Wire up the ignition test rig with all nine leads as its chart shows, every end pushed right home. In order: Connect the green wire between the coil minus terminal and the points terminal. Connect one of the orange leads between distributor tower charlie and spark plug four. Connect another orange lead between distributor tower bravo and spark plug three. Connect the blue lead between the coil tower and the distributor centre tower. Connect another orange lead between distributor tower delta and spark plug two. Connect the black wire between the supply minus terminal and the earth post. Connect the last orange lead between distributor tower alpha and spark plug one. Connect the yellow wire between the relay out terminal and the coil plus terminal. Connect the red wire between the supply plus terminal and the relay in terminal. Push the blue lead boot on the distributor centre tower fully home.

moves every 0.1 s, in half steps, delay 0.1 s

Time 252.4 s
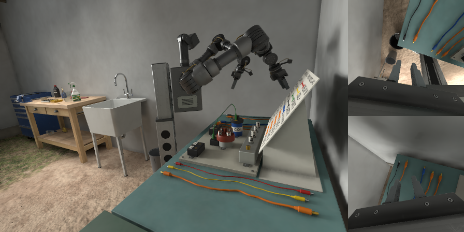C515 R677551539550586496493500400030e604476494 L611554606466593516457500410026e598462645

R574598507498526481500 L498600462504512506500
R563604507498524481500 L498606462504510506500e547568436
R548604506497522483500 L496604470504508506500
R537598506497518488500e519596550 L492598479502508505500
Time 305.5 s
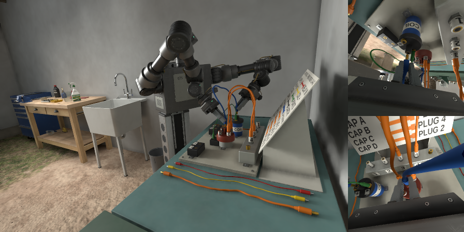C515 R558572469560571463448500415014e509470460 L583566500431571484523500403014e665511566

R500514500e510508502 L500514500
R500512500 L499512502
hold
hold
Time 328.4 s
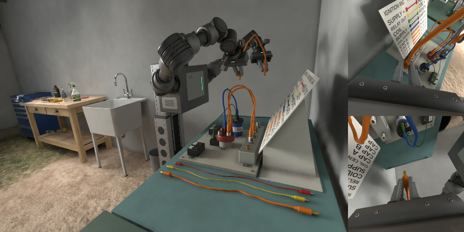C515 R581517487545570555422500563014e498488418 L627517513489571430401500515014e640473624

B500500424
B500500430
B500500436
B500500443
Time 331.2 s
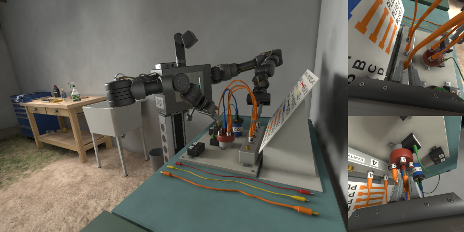C515 R549569467562571534453500588014e447519425 L597571471463571440415500552014e662502558

R505512502 L498504499
hold
L500500500
R499500502
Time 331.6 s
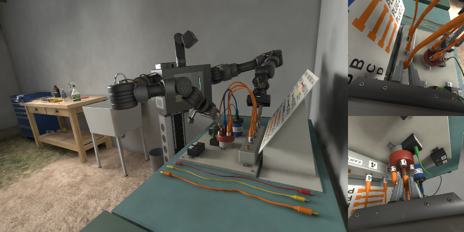C515 R551572467562571534453500588014e448521425 L597572471463571440415500552014e662503557

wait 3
R500510500 L498508499
R500518500 L498518499
R500522500 L500522500
R500518500 L500520500
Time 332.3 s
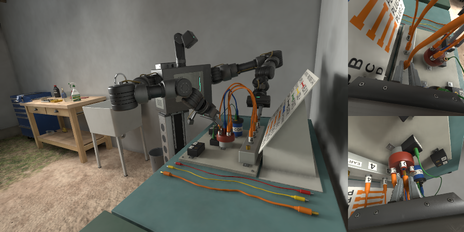C515 R550574468562571534453500588014e448523425 L597574471463571440415500552014e662504557

R499514502 L500514500
R499510502 L500510500
hold
R499506502500498500500 L500508500
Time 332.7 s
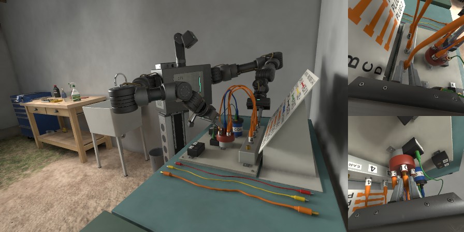C515 R551576467563571533453500588014e448525425 L597576470463571439415501552014e662506557

hold
hold
hold
R500510500e504498500 L500508500
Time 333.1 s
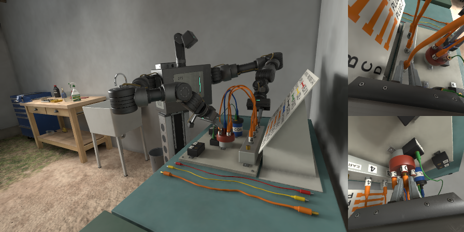C515 R550577467563570533452501588014e448526425 L597577470463571440415500552014e662507556

R500514500 L500514500
R500518500 L500518500
R500522500 L500522500
R500524500 L500524500
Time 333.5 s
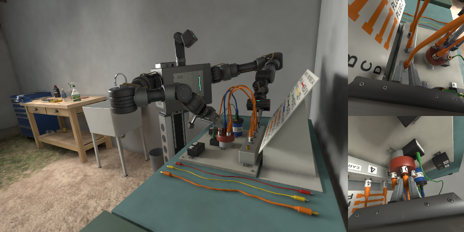C515 R550578467563570533452501588014e448526425 L597578470463570439415501552014e662507556

R500524500 L500526500
hold
hold
R500510500 L500510500
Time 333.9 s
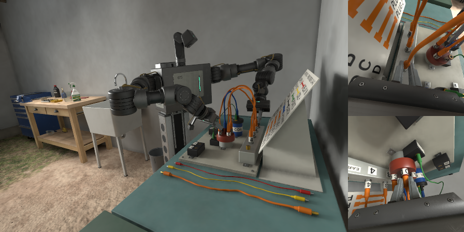C515 R550579467564570534452501588014e447527426 L597579470463570438415501552014e663509556

R500504500500500504510 L499504502504502500510
R500502500500500504508 L499502502504502500508
hold
hold
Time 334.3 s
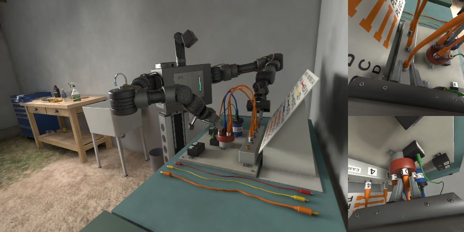C515 R550579467562570534453500588024e448527425 L597579471463571440415500553023e663508556

R496496498 L499496502500500500500
R487484494 L507484510
R476470489 L517470516
R464456482 L529454522
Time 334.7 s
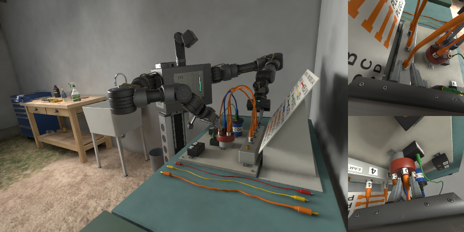C515 R549577466562571534453500588022e447526426 L598577472463571440415500553022e663508557

R455446477 L539444525
R455430477 L545432523
R459418479 L542420519e500460557
R472406480499498502500 L531406514503500499500e493448541
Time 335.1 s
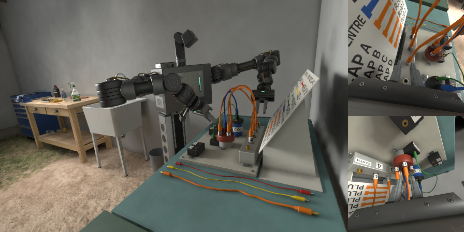C515 R540565462562571533453500588022e437518427 L606565476463571440415500553022e664503569

R484394482498496505500 L518396508506498496500e487438525
R500388480493492510500 L506390505510496493500e478428505
R512388475492488514500 L498388505515496491500e470416493
R520396465487484518500 L492396507520496489500e460408482
